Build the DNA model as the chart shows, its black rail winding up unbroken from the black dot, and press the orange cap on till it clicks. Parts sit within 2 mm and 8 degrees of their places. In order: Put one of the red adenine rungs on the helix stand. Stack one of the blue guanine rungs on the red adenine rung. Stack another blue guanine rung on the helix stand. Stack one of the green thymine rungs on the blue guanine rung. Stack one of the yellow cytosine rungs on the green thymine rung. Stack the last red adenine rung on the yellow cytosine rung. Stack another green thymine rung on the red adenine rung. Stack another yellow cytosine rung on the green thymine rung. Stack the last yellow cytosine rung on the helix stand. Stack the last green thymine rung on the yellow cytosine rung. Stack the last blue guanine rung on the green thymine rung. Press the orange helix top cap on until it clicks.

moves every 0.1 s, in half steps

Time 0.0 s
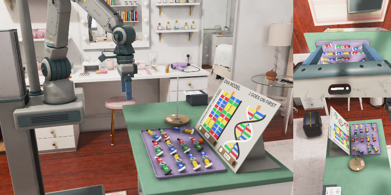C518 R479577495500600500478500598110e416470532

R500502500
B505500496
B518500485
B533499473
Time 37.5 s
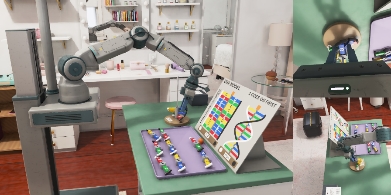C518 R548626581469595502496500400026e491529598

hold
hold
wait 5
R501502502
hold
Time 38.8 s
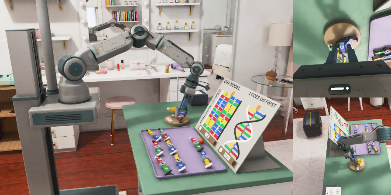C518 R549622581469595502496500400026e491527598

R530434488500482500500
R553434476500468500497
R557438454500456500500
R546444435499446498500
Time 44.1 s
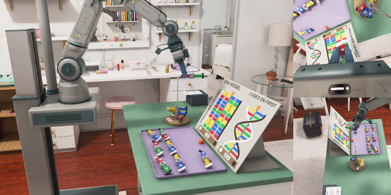C518 R546569546531595496511500599013e450472556

R473450596500444500500
R472460599501444502500
R474472593501444502500
R475484586500444500500
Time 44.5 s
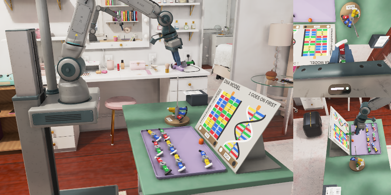C518 R540560567530595509470500595013e442469557

R479494569500452500500
R484500550500464500500
R493502525502480499500
hold
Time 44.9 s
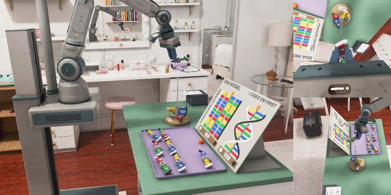C518 R537559579526595517445500583013e441469557

R500502500
hold
hold
hold
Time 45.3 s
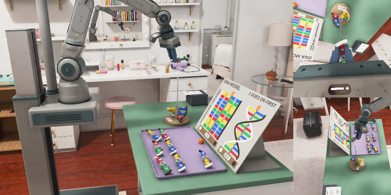C518 R537559579526595517445500583013e441469557

R499534498
R498564496
R501576497
R500570500
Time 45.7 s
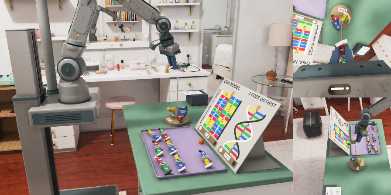C518 R537569578526595517445500583013e445471557

R498556501
R500538500
R499528498
R499520498
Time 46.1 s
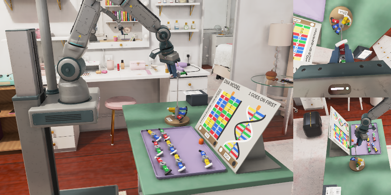C518 R537578578526595517445500583013e450472557

R500512500
hold
hold
R500524500
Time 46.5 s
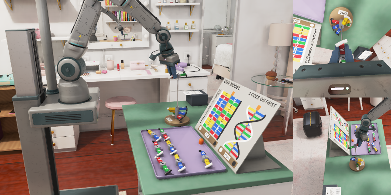C518 R537580578526595517445500583013e451473557

R500550500
R500576500
R500588500
R500594500
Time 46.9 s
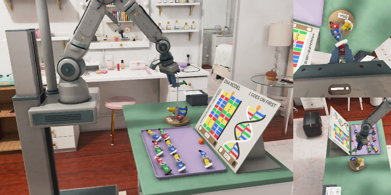C518 R537594578526595517445500583013e459477556

R500596500
R500596500
R500592500
R499572498
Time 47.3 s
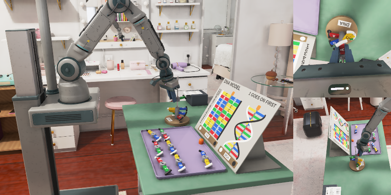C518 R537614578526595518444500583013e473487555

R499548498
R498528501
R500518500
R500510500
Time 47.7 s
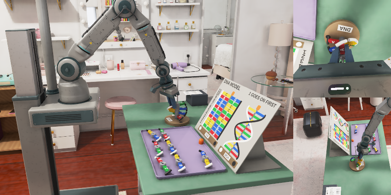C518 R536621578526595518444500583013e477491554

hold
hold
R500504500499500503513
R499502498
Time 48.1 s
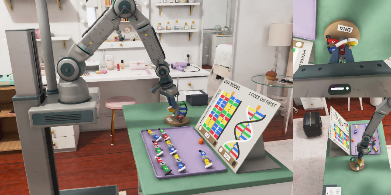C518 R536621578526595518444500583026e477491554

hold
hold
hold
hold
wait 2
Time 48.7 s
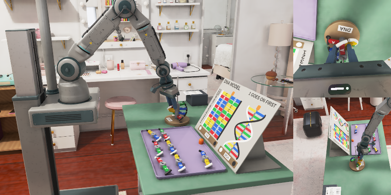C518 R536621578526595517444500583026e477491554

R498476501
R494450496500498500500
R472438479499482498500
R448440459500464500500
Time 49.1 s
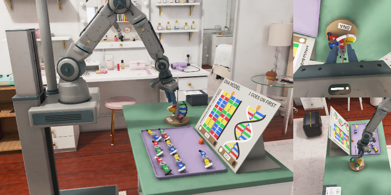C518 R534612576525595518440500580026e470485552

R438452439500452500500
R439468428500442500500
R451496419500438500500
R465520411501438502500
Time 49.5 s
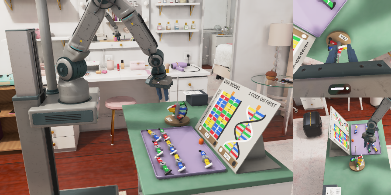C518 R521605561516595526413501550026e459481532

R475542411501438502500
R483554414500438500500
R482560416500440500500
R480562417500440500500
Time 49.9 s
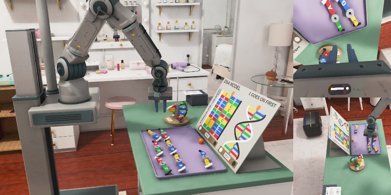C518 R516615543502595531400500506026e461492512

R481556423500440500500
R480548431498440501500
R479534446498450501500
R484524461499462498500
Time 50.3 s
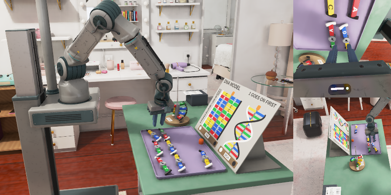C518 R512625528488595529407500464026e463502501

R491514480499478498500
hold
R500502500
hold
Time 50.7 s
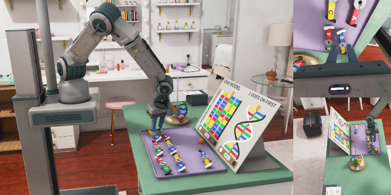C518 R511627525486595528411500455026e463504499

R500506500
R500532504
R499556509500498500500
R499558507
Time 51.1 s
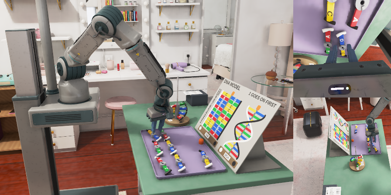C518 R510633526486595528411500454026e466508498

R501546502500500500500
R500534500
R500526500
R500514500
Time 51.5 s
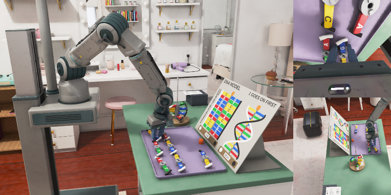C518 R510641526486595528411500454026e470513497

hold
R500502500
R500502500500500500474
hold
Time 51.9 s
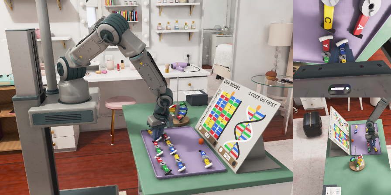C518 R511641526486595528411500454014e470514497

hold
hold
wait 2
R500476500
R500446500
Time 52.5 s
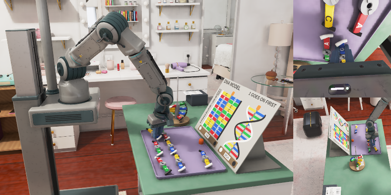C518 R511639526486595528411500454013e469512497

R500420504500506500500
R503408507500514500500
R507400512501520502500
R510400518501522502500
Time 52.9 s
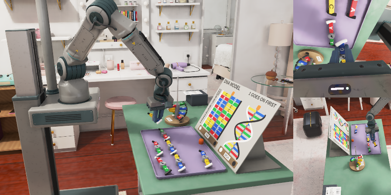C518 R512616528489595529406500465013e460498502

R512402523500522500500
R516404528500524500500
R518406533501524502500
R523408538503522501500
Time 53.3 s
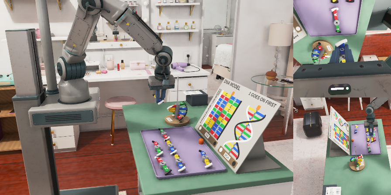C518 R515595534494595530402500482013e451486511

R527412545502522499500
R529416549500524500500
R531420554500524500500
R534424560500524500500
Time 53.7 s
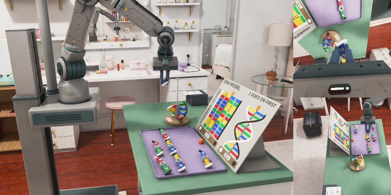C518 R522576545500595531400500500013e446478522

R538430564503524501500
R542436569502522499500
R544444575500522500500
R546452578500524500500
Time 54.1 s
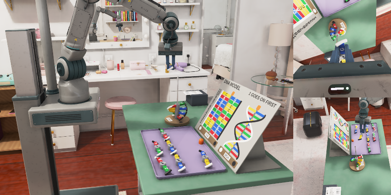C518 R531563561505595530402500517013e447475532

R545468577502524499500
R542482569502522499500
R534492555500520500500
R523498540500516500500
